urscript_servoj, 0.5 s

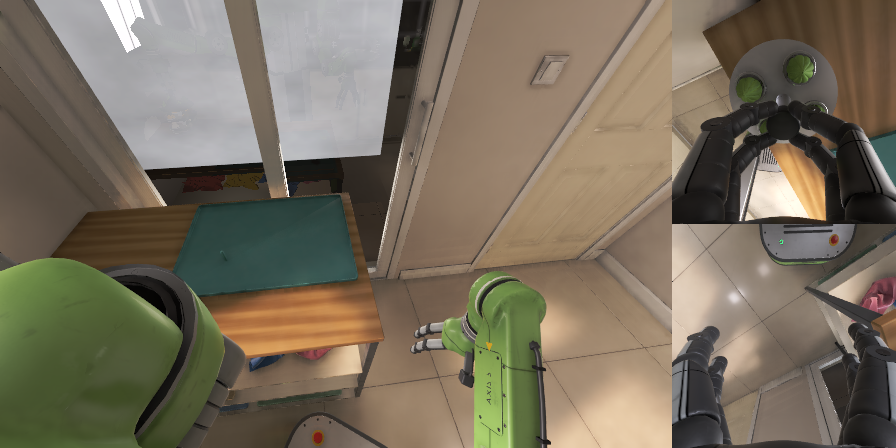R joints -15 -51 96 74 105 165 30, 368 -119 60, 0 0 -100, 0 100 0, 126, tips 18 -74 147, 18 74 147, -18 74 147, -18 -74 147. L joints 95 66 32 13 124 142 -142, 24 813 209, 0 0 -100, 99 15 0, 9, tips 19 11 146, 18 -14 145, -18 -14 146, -18 13 146. Torso joints 632. Base. Head 25 46. Camera 103 38 660, 63 29 -72, 42 -91 0
servoj([-0.2568, -0.8956, 1.6726, 1.2868, 1.8327, 2.8771, 0.5179]) # right
rq_move(0) # right
set_thumb([0.018, -0.074, 0.147]) # right
set_index([0.018, 0.074, 0.147]) # right
set_middle([-0.018, 0.074, 0.147]) # right
set_ring([-0.018, -0.074, 0.147]) # right
servoj([1.6617, 1.1579, 0.5518, 0.2189, 2.1683, 2.4857, -2.4845]) # left
rq_move(237) # left
set_thumb([0.019, 0.011, 0.146]) # left
set_index([0.018, -0.014, 0.145]) # left
set_middle([-0.018, -0.014, 0.146]) # left
set_ring([-0.018, 0.013, 0.146]) # left
set_torso([0.632])
set_base([0.000, 0.000, 0.0000])
set_head([0.4361, 0.7989])

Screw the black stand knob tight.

servoj([1.6620, 1.1684, 0.5733, 0.1574, 2.2044, 2.4391, -2.8635]) # left
rq_move(255) # left
set_thumb([0.018, 0.003, 0.143]) # left
set_index([0.018, -0.003, 0.141]) # left
set_middle([-0.018, -0.003, 0.141]) # left
set_ring([-0.018, 0.001, 0.140]) # left
set_base([0.000, 0.000, 0.0001])
set_head([0.4338, 0.7986])
